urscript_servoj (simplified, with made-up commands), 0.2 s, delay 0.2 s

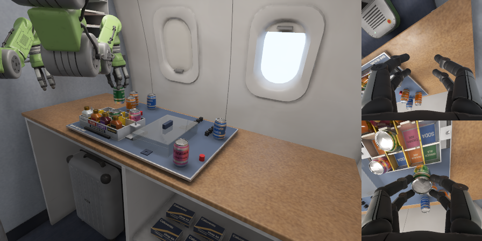R joints -39 30 40 46 118 145 79, 529 141 196, 9 -2 -100, 16 99 0, 33, tips 19 -24 146, 18 25 146, -18 24 146, -18 -24 146. L joints 48 -31 86 62 126 153 -48, 363 445 172, 15 -9 -98, 50 86 0, 51, tips 18 33 147, 18 -33 147, -18 -32 147, -18 33 147. Torso joints 757. Base. Camera -151 -629 435, 79 48 -38, 54 -84 5
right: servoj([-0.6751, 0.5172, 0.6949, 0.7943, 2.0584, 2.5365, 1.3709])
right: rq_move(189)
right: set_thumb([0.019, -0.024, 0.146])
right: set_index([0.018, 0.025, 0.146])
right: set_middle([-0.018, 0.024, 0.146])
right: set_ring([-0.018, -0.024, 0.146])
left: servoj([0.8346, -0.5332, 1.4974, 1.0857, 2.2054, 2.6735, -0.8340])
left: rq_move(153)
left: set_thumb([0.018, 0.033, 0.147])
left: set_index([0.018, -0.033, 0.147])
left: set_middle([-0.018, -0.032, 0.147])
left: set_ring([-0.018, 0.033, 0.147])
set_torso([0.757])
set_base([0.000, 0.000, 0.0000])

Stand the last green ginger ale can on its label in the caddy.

right: servoj([-0.7756, 0.4953, 0.7161, 0.7958, 2.0605, 2.5436, 1.2984])
right: rq_move(219)
right: set_thumb([0.018, -0.010, 0.141])
right: set_index([0.018, 0.003, 0.138])
right: set_middle([-0.018, 0.002, 0.138])
right: set_ring([-0.018, -0.001, 0.138])
left: servoj([0.8327, -0.5343, 1.4988, 1.0861, 2.2049, 2.6739, -0.8328])
left: rq_move(152)
left: set_middle([-0.018, -0.033, 0.147])
set_base([0.000, 0.000, -0.0002])
